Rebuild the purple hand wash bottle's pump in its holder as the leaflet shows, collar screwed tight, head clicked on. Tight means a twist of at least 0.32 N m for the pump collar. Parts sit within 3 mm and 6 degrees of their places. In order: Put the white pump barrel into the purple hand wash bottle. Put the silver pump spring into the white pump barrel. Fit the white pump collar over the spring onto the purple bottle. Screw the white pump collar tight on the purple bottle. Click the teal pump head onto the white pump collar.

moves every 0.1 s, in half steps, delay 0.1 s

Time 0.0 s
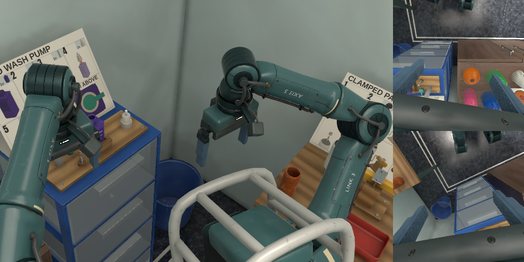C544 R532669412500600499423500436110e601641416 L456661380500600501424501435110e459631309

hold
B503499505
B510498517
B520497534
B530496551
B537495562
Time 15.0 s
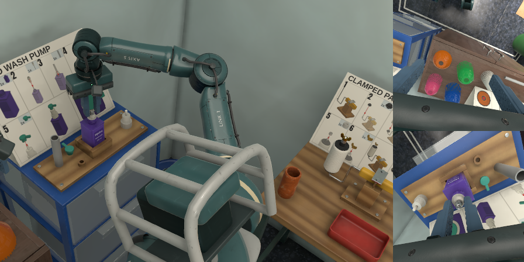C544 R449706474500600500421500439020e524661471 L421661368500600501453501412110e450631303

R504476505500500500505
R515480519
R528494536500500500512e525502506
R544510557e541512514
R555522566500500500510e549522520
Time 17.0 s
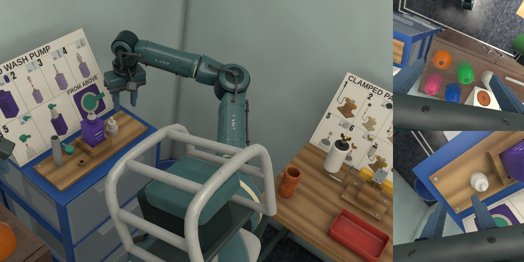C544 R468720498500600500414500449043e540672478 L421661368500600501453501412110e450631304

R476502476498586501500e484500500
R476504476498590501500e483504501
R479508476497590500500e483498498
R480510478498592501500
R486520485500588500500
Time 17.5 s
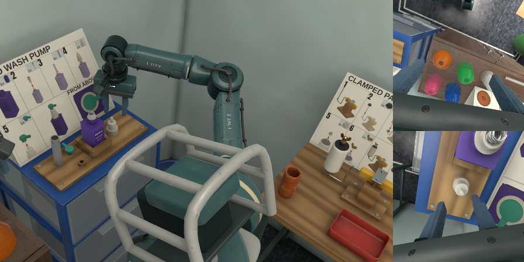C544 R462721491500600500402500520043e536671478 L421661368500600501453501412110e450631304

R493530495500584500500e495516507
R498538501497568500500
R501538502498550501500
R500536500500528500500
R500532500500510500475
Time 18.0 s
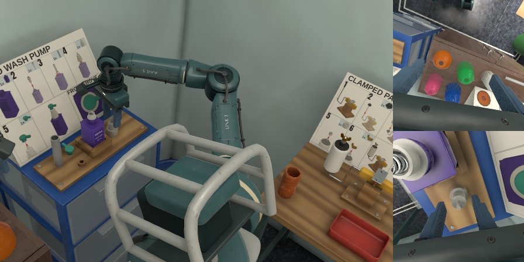C544 R460728490500600500435500576043e534674479 L421661369500600501453501412110e450631304

R500522500
hold
hold
hold
hold
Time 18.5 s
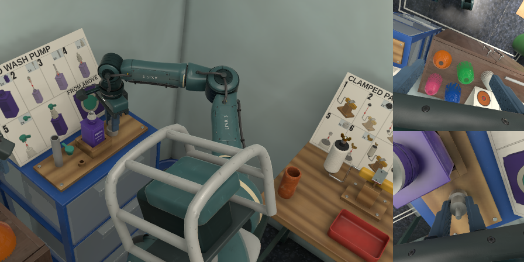C544 R460733489500600500438500579025e535675479 L421661368500600501453501412110e450631304

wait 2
R500480500500490500500
R500460500500476500500
R499442498500452500500
R498434497502430499500
R498432494502418499500e493478491
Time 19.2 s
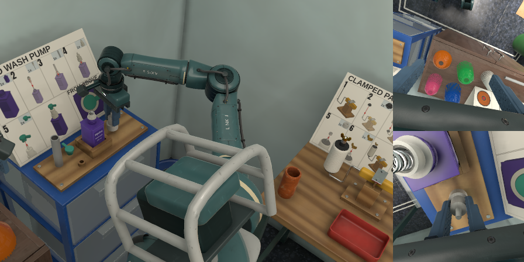C544 R460726490500600500425500566024e534674479 L421661368500600501453501412110e450631304

R497436492502412499500e490478490
R495440491500410500500e488482491
R491444489500410500500e485484491
R490444485500408500500e483482491
R488446481503410500500e481482489
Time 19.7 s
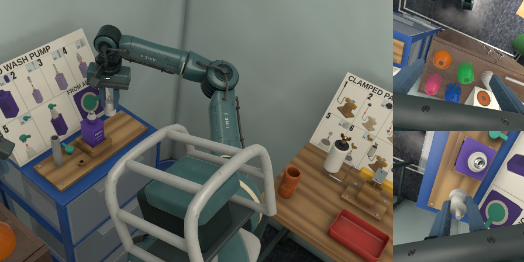C544 R459709488500600499400500495024e532669476 L421661368500600501453501412110e450631304

R484448477503410500500e477482487
R479452470502410499500e473482485
R473462463502414499500
R468472456500420500500
R471486459500438500500
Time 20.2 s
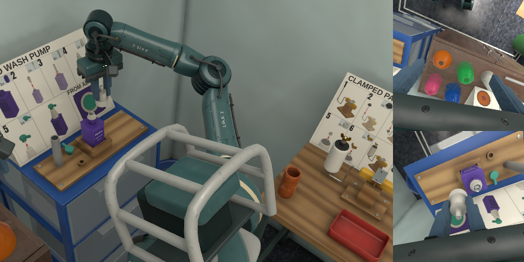C544 R454697481500600500434500425024e525664473 L421661368500600501453501412110e450631304

R478496469500460500500
R489502483500480500500
hold
hold
R500500500500500500500
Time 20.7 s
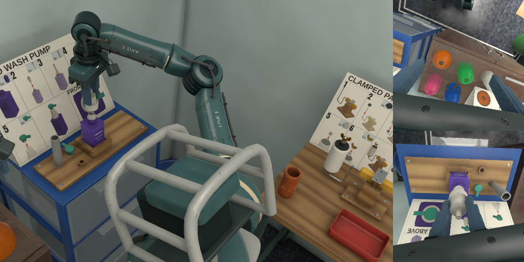C544 R449695474500600500462500407024e520664471 L421661368500600501453501412110e450631304

R498502501
R498516501
R498530501
R500540500
R500544500
R500538500
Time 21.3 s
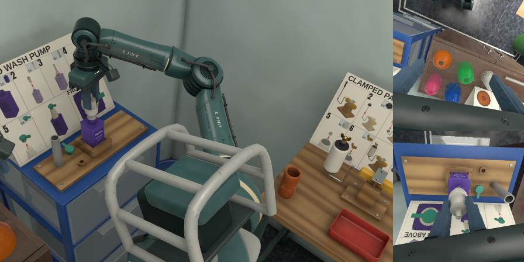C544 R449700474500600500462500407024e521666473 L421661368500600501453501412110e450631304

R500528500500504500500e505504503
R500514500500530500500e504496499
R500504500500562500500e503492498
R500504500498590501500
R500504500498606501500
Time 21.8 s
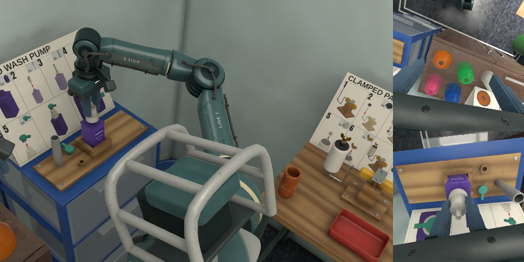C544 R449706474500600500444500417024e522667474 L421661368500600501453501412110e450631303

R500504500497612500500e502488493
R498504501497612500500
R500504500499614498500
R500504500500616500500
R500504500500614500500e505484493
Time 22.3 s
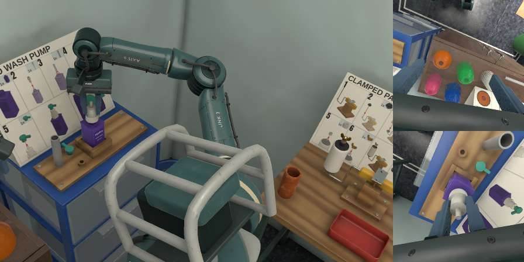C544 R449706474500600500400500500024e523664472 L421661368500600501453501412110e450631304

R500504500497614500500
R500504500497614500500
R500504500499612498500e503486490
R500504500500614500500
R500504500498612501500
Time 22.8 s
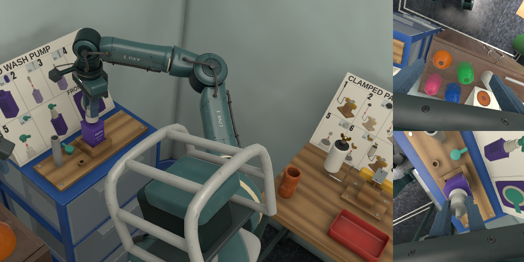C544 R449706474500600500446500584024e523661471 L421661368500600501453501412110e450631303

R500504500497614500500
R500504500497616500500
R500504500497616500500
R502504499498614501500e501506504
R502504499498614501500
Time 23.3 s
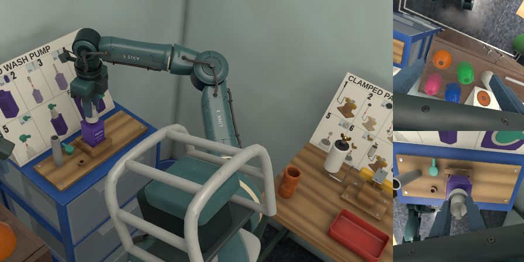C544 R449706474500600500542500591024e524658469 L421661368500600501453501412110e450631304

R500504500497612500500
R499504498497614500500e498504501
R499504498498614501500
R500504500498612501500e502508506
R500504500498614501500
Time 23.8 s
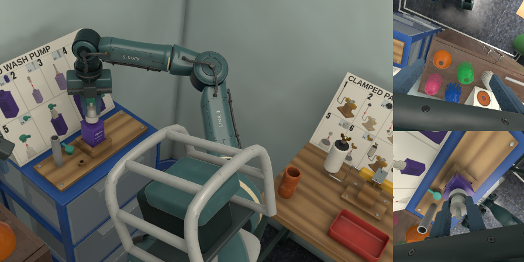C544 R449706474500600501599500513024e524658469 L421661368500600501453501412110e450631304

R500504500498612501500
R500504500498612501500e500504503
R498504501498612501500
R498504501498610501500
R498504501498598501500
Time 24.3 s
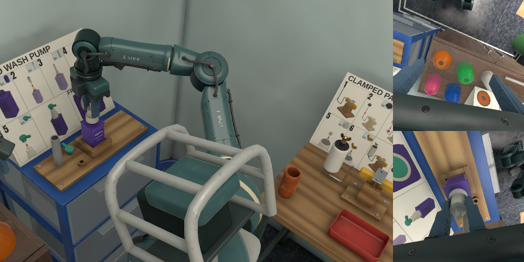C544 R449706474500600500564500423024e524658469 L421661368500600501453501412110e450631304

R498504501500574500510
R498504501500544500500
hold
hold
R500500500500494503500
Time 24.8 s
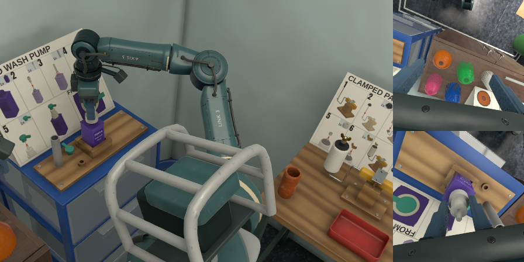C544 R449707474501600500514500401034e523657468 L421661368500600501453501412110e450631304

R500500500501468502500
R500500500500438500500
R500500500502410499500
R500500500502394499500e499512508
R502500499500386500500
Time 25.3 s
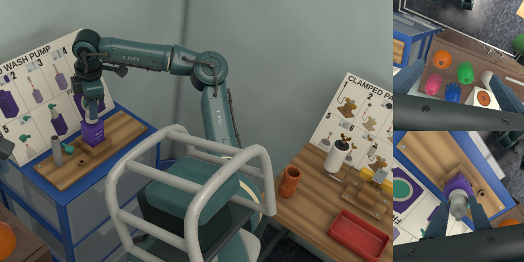C544 R449707474500600500551500414034e524659469 L421661368500600501453501412110e450631304

R500498500500386500500
R501500502501386502500
R498500501503384500500e499512506
R500500500502382499500
R500500500502384499500
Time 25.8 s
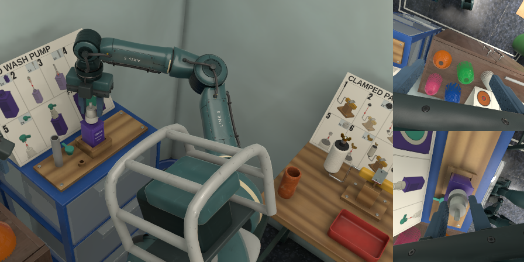C544 R449707474500600500600500498034e524663472 L421661368500600501453501412110e450631303

R500500500500384500500
R500500500501384502500e499510506
R500500500501386502500
R500500500503386500500
R500500500502386499500
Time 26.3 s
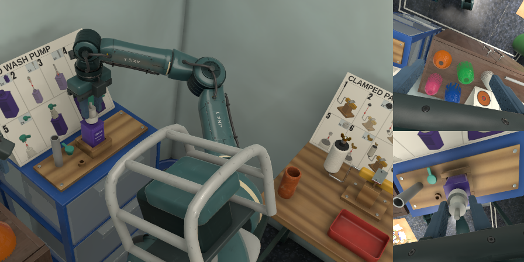C544 R449707474500600500552500585034e523666473 L421661368500600501453501412110e450631304

R500500500502384499500e498508504
R500500500500384500500
R500500500500386500500
R500500500500384500500
R500500500503384500500e497508502
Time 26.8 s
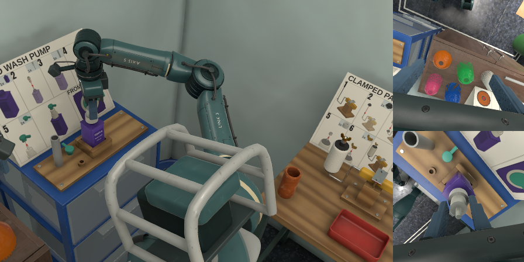C544 R449707474500600500454500589034e522669475 L421661368500600501453501412110e450631303

R500500500503384500500
R500500500503382500500
R500500500500382500500
R500500500500386500500e498506501
R500500500502386499500
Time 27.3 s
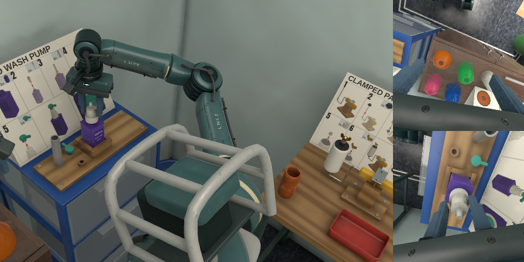C544 R449707474500600500400500505034e521672476 L421661368500600501453501412110e450631304

R500500500502384499500
R500500500502382499500
R500500500501388502500e500504503
R500500500501404502500
R500498500500426500500
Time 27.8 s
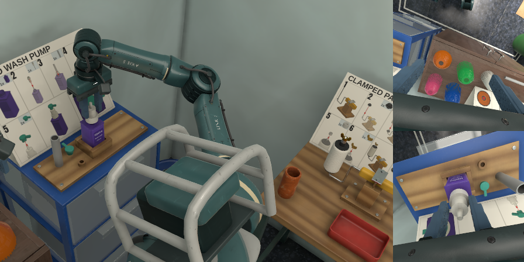C544 R449707474500600500444500417034e521674476 L421661368500600501453501412110e450631304

R500500500502456499500
hold
R500500500500498500500
R500500500
R500500500500500500494
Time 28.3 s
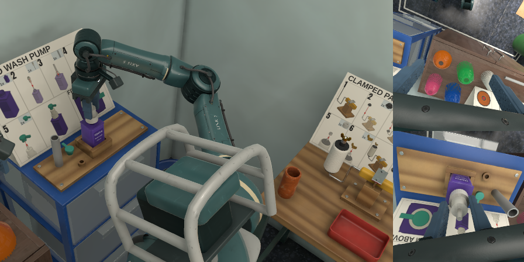C544 R449706474500600500476500403034e520675476 L421661368500600501453501412110e450631304

R499500498
R499500498500500500486
hold
hold
hold
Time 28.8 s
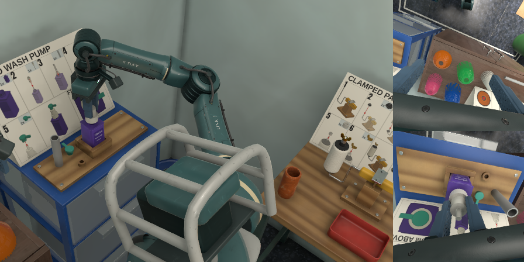C544 R449706474500600500476500403024e520675476 L421661368500600501453501412110e450631304

R499500498500506500500
R499500498500532500500
R499500498498562501500
R500502500498590501500
R500502500498606501500e503490498
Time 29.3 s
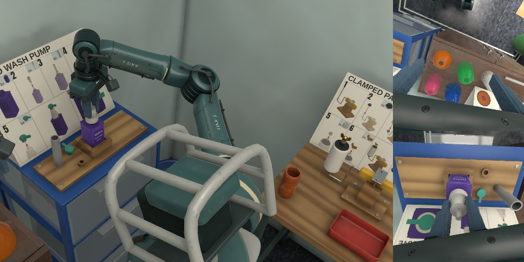C544 R449706474500600501456501410024e520674476 L421661368500600501453501412110e450631304

R498502501497612500500
R498502501497614500500
R500502500498614501500
R499502498498616501500e508488497
R499502498497614502500
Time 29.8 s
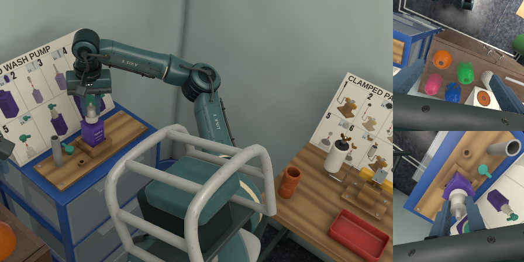C544 R449707474501600500401501487024e520672476 L421661368500600501453501412110e450631304

R499502498498614501500
R500502500498616501500
R498502501498614501500e508490497
R498502501498614501500
R500502500498614501500
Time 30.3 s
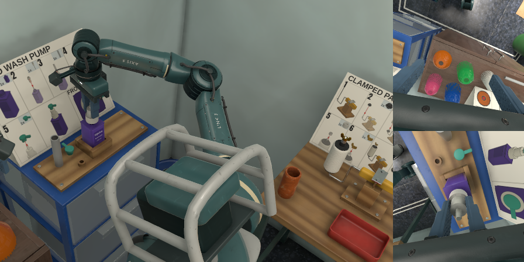C544 R449707474501600500437500578024e521669475 L421661368500600501453501412110e450631304

R500504500500614503500
R500504500500614503500e508488497
R498504501498614501500
R498504501498616501500
R500504500498614501500
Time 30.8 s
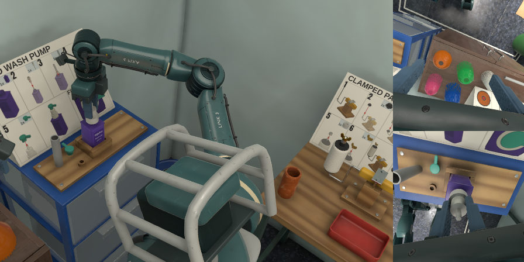C544 R449707474500600500534500594024e522666473 L421661368500600501453501412110e450631304

R500504500498614501500e505486493
R499504498498614501500
R497504500498616501500
R497504500498614501500
R499504498498614501500
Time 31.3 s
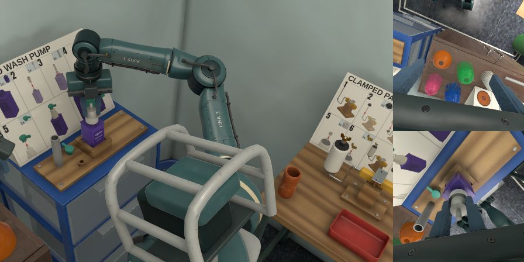C544 R449707474500600500598500520024e523663472 L421661368500600501453501412110e450631304

R500504500498614501500e504482492
R500504500498616501500
R499504498499614498500
R499504498499612498500
R499504498498596501500
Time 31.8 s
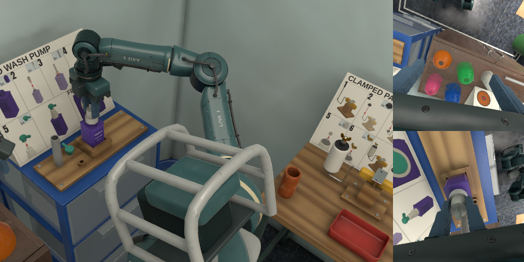C544 R449707474500600500569500427024e523659470 L421661368500600501453501412110e450631304

R500504500498576501520
R500504500498542501500
R498502501500516500500
hold
R500500500500494500500
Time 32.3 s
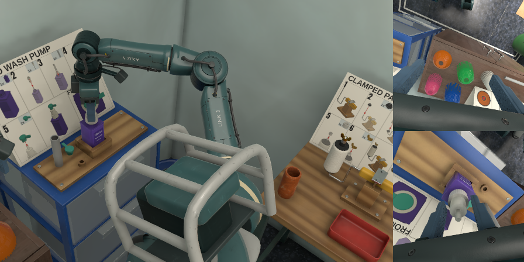C544 R449708474500600500520500402044e524658469 L421661368500600501453501412110e450631304

R500500500500468500500
R500500500500438500500e500504503
R500500500501412502500
R500500500501398502500
R500500500502390499500
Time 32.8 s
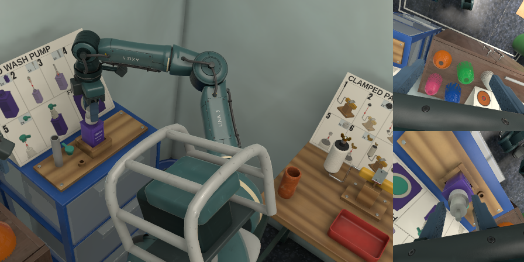C544 R449707474500600500556500417044e524659470 L421661368500600501453501412110e450631304

R500500500502386499500
R500500500503386500500e498512507
R500500500501388502500
R500498500500388500500
R500500500502386499500
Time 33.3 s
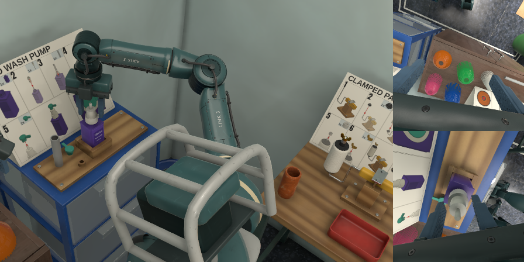C544 R449707474500600500600500502044e523663472 L421661368500600501453501412110e450631304

R500500500503388500500e497510505
R500500500503388500500
R500500500500388500500
R500502500500388500500
R500500500502386499500e500508503
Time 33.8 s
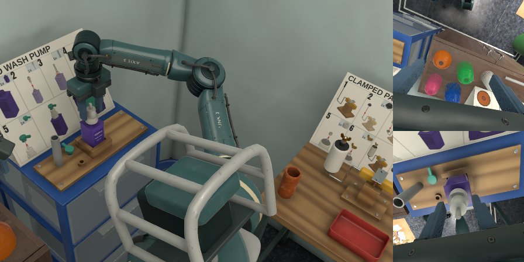C544 R449707474500600500552500585044e522667474 L421661368500600501453501412110e450631304

R500500500503388500500
R500498500501386502500
R501500502500386500500
R500500500502386499500e497506502
R500500500502388499500
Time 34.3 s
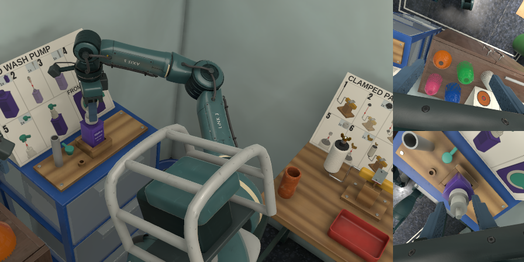C544 R449707474500600500455500589044e522670475 L421661368500600501453501412110e450631304

R499500498503388500500
R500500500500388500500
R500500500500386500500e498508501
R500500500502390499500
R500500500503406500500
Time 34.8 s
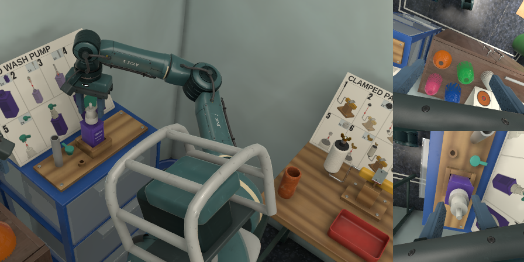C544 R449707474500600500400500510044e521672476 L421661368500600501453501412110e450631304

R500502500500422500500
R500510500500442500500
R500518500500454500500
R500522500500462500500
R498520501500466500500e505504503
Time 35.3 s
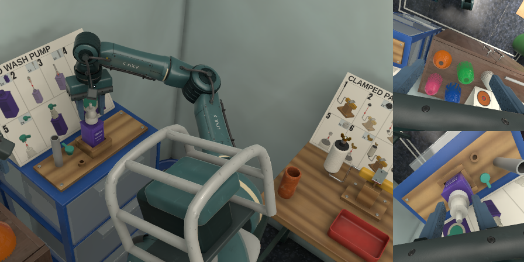C544 R449709474500600500415500447044e521675476 L421661368500600501453501412110e450631304

R500512500500478500500
R500504500500490500500
hold
hold
R500500500500502500494
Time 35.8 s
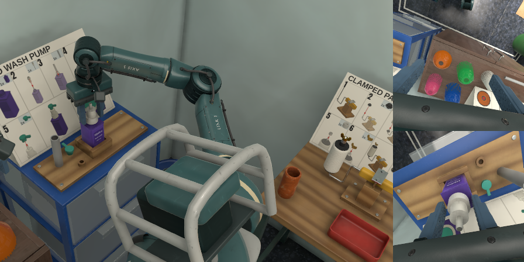C544 R449712474500600500426500433044e521675477 L421661368500600501453501412110e450631303

R498500501500502500483
hold
hold
hold
R499500498500504500492
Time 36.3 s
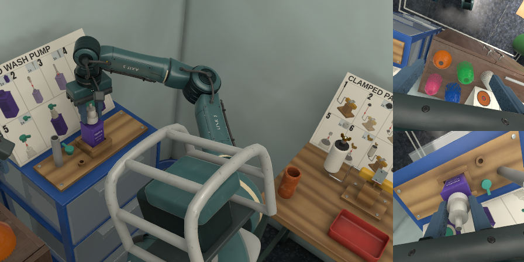C544 R449712474500600500425500434034e521675477 L421661368500600501453501412110e450631303

R499500498500530500500
R500500500500560500500
R500500500498586501500
R500502500498598501500
R499502498498606501500e505490496
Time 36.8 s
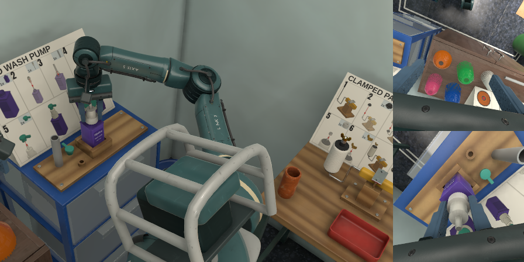C544 R449712474500600500403500474034e521675477 L421661368500600501453501412110e450631303

R499502498498606501500
R499502498498606501500
R499502498498604501500
R499502498497606502500
R499502498497606502500e503488498
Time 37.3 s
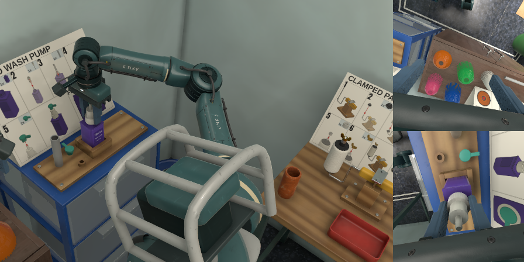C544 R449712474501600501422500563034e522673476 L421661368500600501453501412110e450631304

R498502501497604502500
R500502500498604501500
R500502500498604501500
R499502498498606501500
R497502500498606501500e503486495
